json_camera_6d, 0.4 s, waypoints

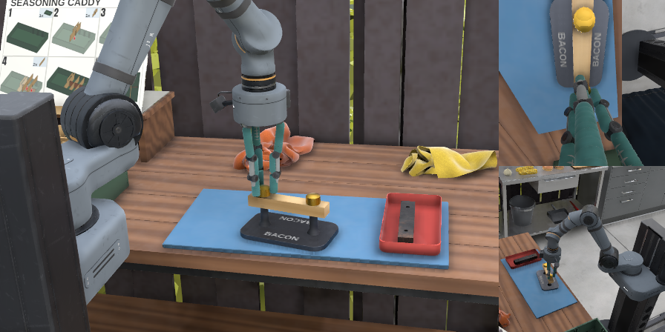R 27 39 1424, 5 93 37, 29 35 -89, 26. Camera 674, -5 -93 -37
{"arm": {"position": [0.027, 0.039, 1.424], "rotation": [0.956, -0.149, 0.253, 0.290, 0.345, -0.893], "gripper": 0.026}}

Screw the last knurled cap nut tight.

{"arm": {"position": [0.027, 0.038, 1.424], "rotation": [0.799, 0.181, -0.573, -0.598, 0.326, -0.732], "gripper": 0.022}}
